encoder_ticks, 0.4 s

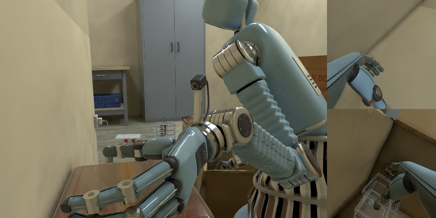R joints 13 17 7 71 -47 -24 107, 467 -419 138, 18 16 -97, 61 -79 -2, 95, tips 14 69 129, 27 182 113, 7 179 123, -13 175 117, -35 168 90. L joints -1 4 92 125 23 -43 106, 160 717 667, 85 52 -9, 53 -84 11, 108, tips 16 -23 126, 25 -155 127, 7 -155 127, -11 -156 122, -28 -156 103. Torso joints 10. Camera -71 910 795, 56 -81 -17, -82 -57 -3
2197,2247,2122,2860,1510,1776,3262,95,14,69,129,27,182,113,7,179,123,-13,175,117,-35,168,90,2041,2093,3099,3472,2315,1563,3250,108,16,-23,126,25,-155,127,7,-155,127,-11,-156,122,-28,-156,103,10

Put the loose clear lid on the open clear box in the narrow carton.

2199,2268,2095,2857,1539,1756,3261,80,14,74,128,27,182,113,7,176,125,-13,171,119,-35,168,90,2042,2093,3098,3472,2313,1564,3250,108,16,-23,126,25,-155,127,7,-155,127,-11,-156,122,-28,-156,103,11
